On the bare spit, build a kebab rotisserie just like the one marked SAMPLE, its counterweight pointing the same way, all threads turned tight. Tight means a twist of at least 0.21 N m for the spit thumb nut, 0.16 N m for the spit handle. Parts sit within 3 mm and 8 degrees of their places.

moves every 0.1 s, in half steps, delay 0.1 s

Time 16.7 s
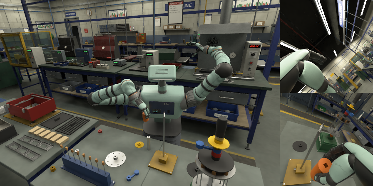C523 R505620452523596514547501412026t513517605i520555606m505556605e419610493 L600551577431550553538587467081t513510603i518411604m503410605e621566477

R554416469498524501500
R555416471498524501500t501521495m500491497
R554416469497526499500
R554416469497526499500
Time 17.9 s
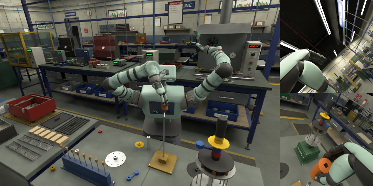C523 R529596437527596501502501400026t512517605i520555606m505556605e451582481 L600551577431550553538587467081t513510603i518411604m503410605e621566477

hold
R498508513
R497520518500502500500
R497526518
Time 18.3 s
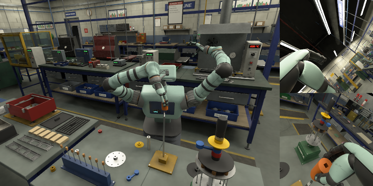C523 R529597438527596501502500400026t512517605i520555606m505556605e450583481 L601551577431550553538587467081t513510603i518411604m503410605e621566477

R498530515500502500500
R497530511
R499524506
R499522503
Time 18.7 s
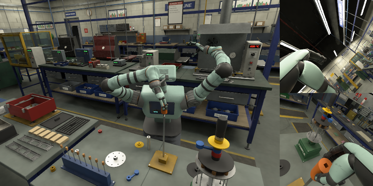C523 R528604440527596500501500400026t512517605i520555606m505556605e447584481 L600551577431550553538587467081t513510603i518411604m503410605e621566477

R498520501
R499520503
R499520503
R499518503
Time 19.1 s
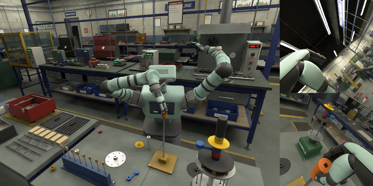C523 R529610440527596500501500400026t512517605i520555606m505556605e446586480 L600551577431550553538587467081t513510603i518411604m503410605e621566477

R499512503
hold
hold
hold
R499522503
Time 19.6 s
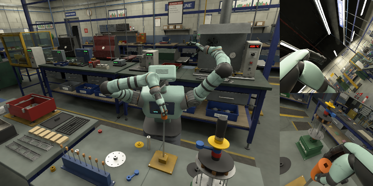C523 R529612440527596501501500400026t512517605i520555606m505556605e446588480 L600551577431550553538587467081t513510603i518411604m503410605e621566477

R499548503
R498572501
R498590501t503521494
R498598501e488560472
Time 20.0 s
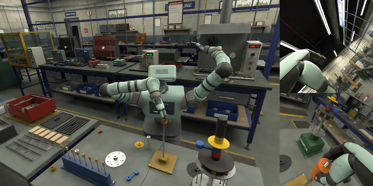C523 R529623440527596500501500400026t512517605i520555606m505556605e444592478 L600551577431550553538587467081t513510603i518411604m503410605e621566477

R498598501e490560473
R499598503e494556478
R499598503e495562477
R499598503
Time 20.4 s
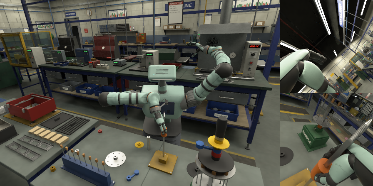C523 R529645440527596500501500400026t513516604i520555606m505556605e442604472 L600551577431550553538587467081t513510603i518411604m503410605e621566477

R499598503
R499596503
R499596503
R499586503
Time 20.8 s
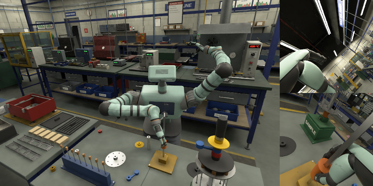C523 R529668440527596501501500400026t513516604i520555606m505556605e442619468 L600551577431550553538587467081t513510603i518411604m503410605e621566477

R499570503
R499546503
R499522503
hold
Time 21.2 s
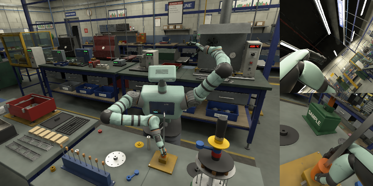C523 R529684440527596501501500400026t513517604i520555606m505556605e443631467 L600551577431550553538587467081t513510603i518411604m503410605e621566477

hold
R498500501
hold
Rt501516497i498492498m500493498
Rt500506499i499497499m500498499
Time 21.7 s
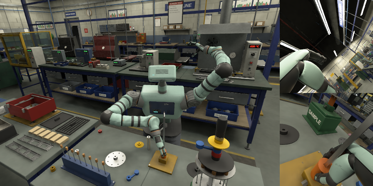C523 R529684440527596500501500400027t513516604i520555606m505556605e443632467 L600551578431550553538587467081t513510603i518411604m503410605e621566477

R498498501t500499500i500501500m500501500
Rt500499500i500501500m500501500
Rt500499500i500502500m500502500
Rt500499500i500502500m500503500
Rt500496500i500507500m500507500
R499496503t500492500i500511500m500510500
Rt500495500
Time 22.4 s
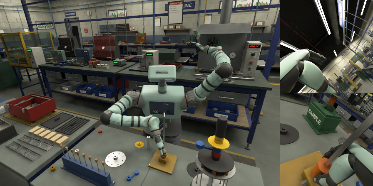C523 R529685440527596501501500400034t513513604i520559606m505561605e443632467 L600551577431550553538587467081t513510603i518411604m503410605e621566477

Rt500499500
Rt500502500
R499494503
R492478503
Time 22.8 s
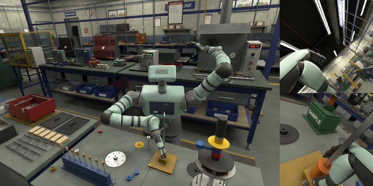C523 R529685440527596501501500400046t513509604i520568606m505568605e443632467 L600551577431550553538587467081t513510603i518411604m503410605e621566477

R482462502t500501500
R455458500
R428462490t500503500i500497500m500497500
R420480470500504500500t500504500i500498500m500498500
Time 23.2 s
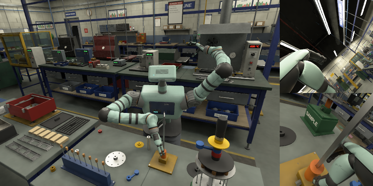C523 R524678440527596500501500400045t513510604i520568606m505568605e438627470 L601551577431550553538587467081t513510603i518411604m503410605e621566477

R422500447500506500500t501510499i500495499m500495499
R425510431500506500500t500502500i500498500m500499500
R427510428500508500500t500499500
R432510429500508500500i500501500
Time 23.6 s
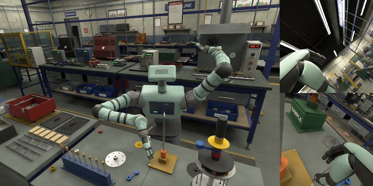C523 R507677429527596500498501400035t513517604i520564605m505565605e426627479 L600551577431550553538587467081t513510603i518411604m503410605e621566477

R439512427499508498500
R453512423497508499500
R467510420498508501500
R485510415498508501500e536512466
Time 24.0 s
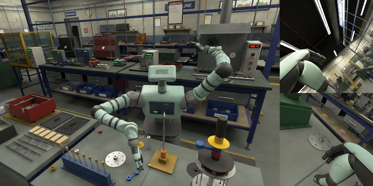C523 R493680412528596499492501400039t513514604i520565605m505565605e424630481 L600551578431550553538587467081t513510603i518411604m503410605e621566477

R501510410497508499500e550514455
R516510408497506499500e564518448
R526512406498508501500
R533510405497508502500
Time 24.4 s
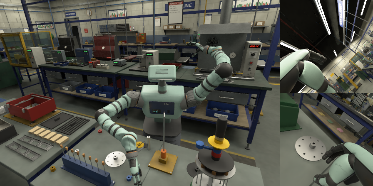C523 R492683392528596498487501401039t513514604i520565605m505565605e434633472 L600551577431550553538587467081t513510603i518411604m503410605e621566477

R532510407496508500500
R528508424497506499500
R523504446498504501500
R514500473497504502500
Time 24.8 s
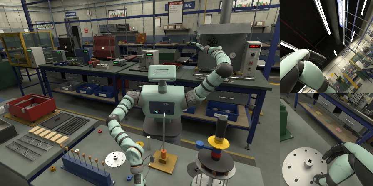C523 R498686372528596497482502402039t513514604i520565605m505566605e454638462 L600551577431550553538587467081t513510603i518411604m503410605e621566477

R507496493
hold
hold
hold
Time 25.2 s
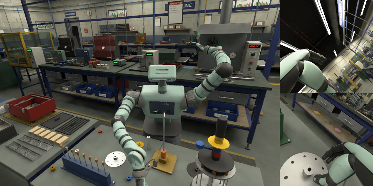C523 R500687368527596495481500402039t513514604i520565605m505566605e460638460 L600551578431550553538587467081t513510603i518411604m503410605e621566477

hold
R508508502
R514520500
R520530497
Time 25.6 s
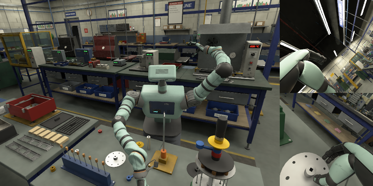C523 R502689368527596495481500402039t513514604i520565605m505566605e461639460 L600551577431550553538587467081t513510603i518411604m503410605e621566477

R522534498499500498500
R516532499
R507528500t500503500i500497500m500497500
R502522503t500505500i500495500m500495500
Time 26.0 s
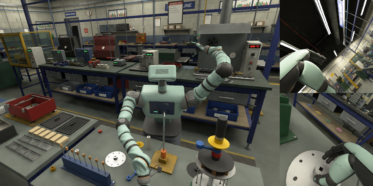C523 R506696367527596495481500402039t513514604i520565605m505565605e467643459 L600551577431550553538587467081t513510603i518411604m503410605e621566477

R499514506i500495500
R499506506t500504500i500495500m501495500
Rt500504500i500495500m501495500
R499496503t500504500i500495500m500495500
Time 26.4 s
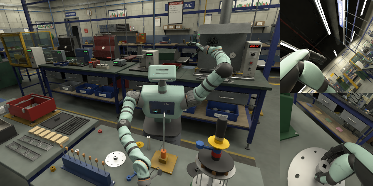C523 R506700367528596495481500402027t513519604i520559605m505559605e468645460 L600551577431550553538587467081t513510603i518411604m503410605e621566477

Rt500504500i500495500m500495500
Rt500499500i500495500m499500500
Rt500501500i500499500m500499500
Rt500509498i499497499m500495498
Rt501517496i499494498m500492497
hold
Ri499493498m500492497
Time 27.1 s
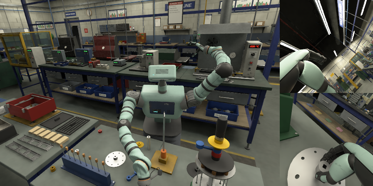C523 R506700366527596495481500402021t513521604i520554605m505556605e469645460 L600551577431550553538587467081t513510603i518411604m503410605e621566477

Rt501515496
Rt501516496
hold
Rt502517495m499491497
Ri499492498
R496496505
Rt502517495
Rt502518495i498492497
R500496504
Rt502518494i498491497m500490496
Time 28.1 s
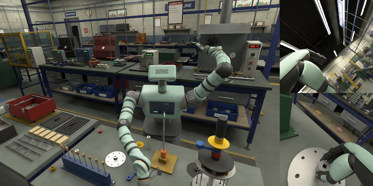C523 R505700367527596495481500402020t513522605i520554605m505556605e468645460 L600551577431550553538587467081t513510603i518411604m503410605e621566477

R500482504t502519494
R499460506
R503442517500494500500t502520494
R509434537500482500500i499490497e451466504
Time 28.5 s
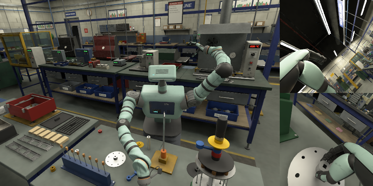C523 R506696367527596495481500402020t513522604i520554605m505556605e467644460 L600551577431550553538587467081t513510603i518411604m503410605e621566477

R515436554500474500500e439466512
R518446567500468500500e440476516
R521450572502464499500e444482520
R522452573502462499500e452484518
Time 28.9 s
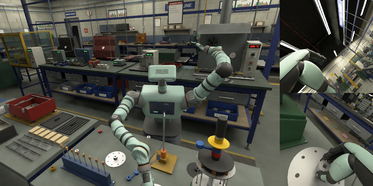C523 R509684377527596498498499400020t513522605i520554605m505556605e454637462 L600551577431550553538587467081t513510603i518411604m503410605e621566477

R520456567502466499500e465486515
R517464553502474499500e477488512
R510476536502482499500
R506488517
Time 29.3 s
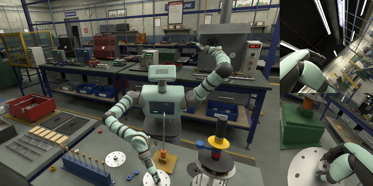C523 R513676391527596505522499402020t513522605i520554605m505556605e445633466 L600551577431550553538587467081t513510603i518411604m503410605e621566477

hold
hold
hold
hold
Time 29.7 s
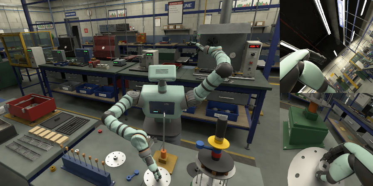C523 R514675393527596507525500403020t513522605i520554605m505556605e444633466 L600551577431550553538587467081t513510603i518411604m503410605e621566477

R498494504
R498486504 L500492507e516506495
R500472504e508490505 L501482509e534504498
R500458504e512482509 L502470511498500501500e539496499
R500450504497500499500e516472511 L502460511e535486500
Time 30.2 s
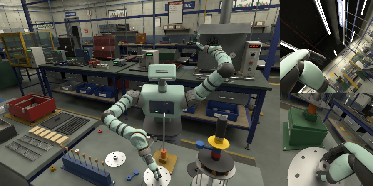C523 R514672393527596507525500403020t513522605i520554605m505556605e445631467 L600549578431550553538587467081t513510603i518411604m503410605e625566478

R500446504e517466513 L499452510e531480500
R498446504e519464512 L497450507e523478500
R499454503e521466511 L497454502e515476498
R498458501e521466511 L497458499e512476497
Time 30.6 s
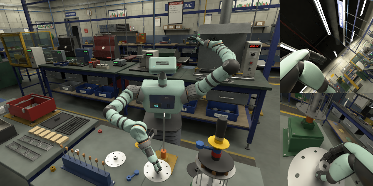C523 R514660393527596506525499403020t513522605i520554605m505556605e448623470 L601539580431550552537587467081t513510603i518411604m503410605e631561479

R498458501e519464512 L498458501e512474497
R499456503e519464512 L498458504499500498500e512472500
R500456504e521464511 L498456504e509472499
R498454504e520462509 L499452503e507472500
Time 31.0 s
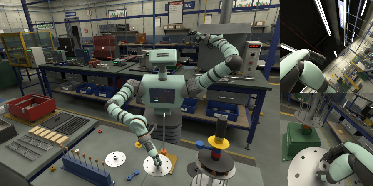C523 R514652393527596506525499403020t513522605i520554605m505556605e451615472 L601530579431550552537587466081t513510603i518411604m503410605e634555480

R497456502e520464509 L498456501e507474500
R498462501e520468509 L496460500e506474499
R499458503e521466508 L496458500e507474500
R499456503e521464508 L498456501e507472500
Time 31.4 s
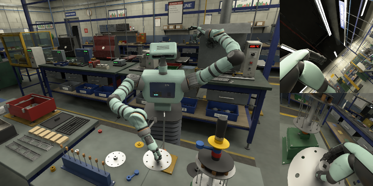C523 R514643393527596506525499403020t513522605i520554605m505556605e455607474 L601521579431550552537586466081t513510603i518411604m503410605e636548481

R499456503500500500500e521464508 L499456503e507472500
R498458504e521468508 L497456502e507474500
R497462502e521470508 L496458500e509476499
R498470501e523472507 L497466499e510478496
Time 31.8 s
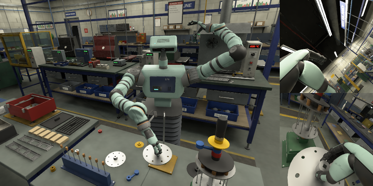C523 R514634393527596507525499403020t513522605i520554605m505556605e459600476 L601512578431550552537586466081t513510603i518411604m503410605e638542481

R498482501500500500500e519484505 L497478499502500499500e510488496
Re513498502 L496488500e508500497
Le504506500
hold
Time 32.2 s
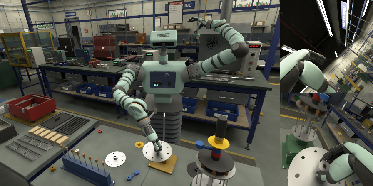C523 R514631393527596507526500403020t513522605i520554605m505556605e463596478 L600507578431550553537587467081t513510603i518411604m503410605e641539481

hold
R499492506500500500500
R499488506
R498468504500494500500 L499498506
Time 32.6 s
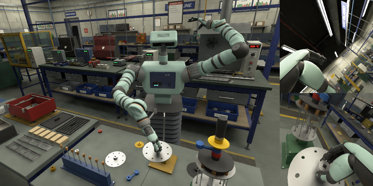C523 R514631393527596507526500403020t513522605i520554605m505556605e463596478 L600507577431550553538587467081t513510603i518411604m503410605e641539481

R499446506500486500500
R505430520500476500500
R512422538500472500500
R517430562500470500500
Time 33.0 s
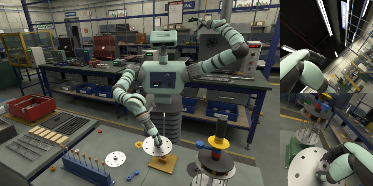C523 R514621394526596510535500406020t513522605i520554605m505556605e463592477 L600507577431550553538587467081t513510603i518411604m503410605e641539481

R522438581500468500500
R524444589502468499500
R525446590502470499500
R527446589502470499500
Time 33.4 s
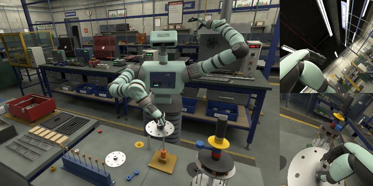C523 R519608410523596515556500417020t513522605i520554605m505556605e455589479 L600507577431550553538587467081t513510603i518411604m503410605e641539481

R527446589502468499500
R527448589502468499500
R526452587503468501500
R523474575503468501500
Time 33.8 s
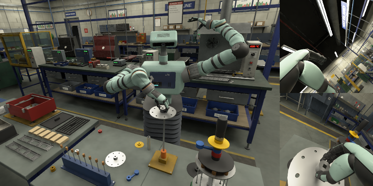C523 R525598429519596519573499432020t513522605i520554605m505556605e450586481 L600507577431550553538587467081t513510603i518411604m503410605e641539481

R516502556502470499500
R508528532502474499500
R503542512502480499500
R499530503
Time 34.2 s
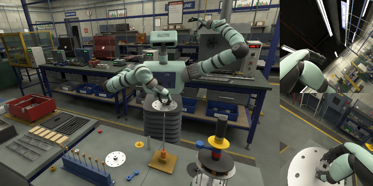C523 R529598441514596523586500449020t513522605i520554605m505556605e450587481 L600507578431550553538587467081t513510603i518411604m503410605e641539481

hold
hold
hold
R498506504500498500500
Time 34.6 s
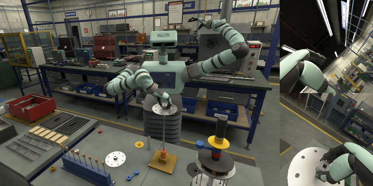C523 R529602441513596524588500453020t513522605i520554605m505556605e450590481 L600507577431550553538587467081t513510603i518411604m503410605e641539481

R497520502
R497526502
R498526501t501520493i498490496
R498524501
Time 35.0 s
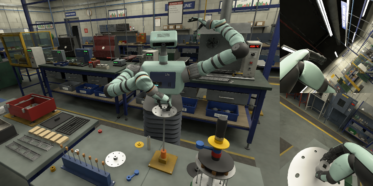C523 R529606441513596525589500454020t513522605i520554605m505556605e450593482 L600507577431550553538587467081t513510603i518411604m503410605e641539481

R498524504
R498524504
R499522503
R499518503
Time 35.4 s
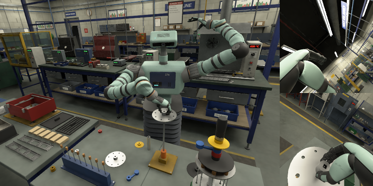C523 R529613441513596525589500454020t513522604i520553605m505556605e449597483 L600507577431550553538587467081t513510603i518411604m503410605e641539481

R499514503
hold
hold
R499496503
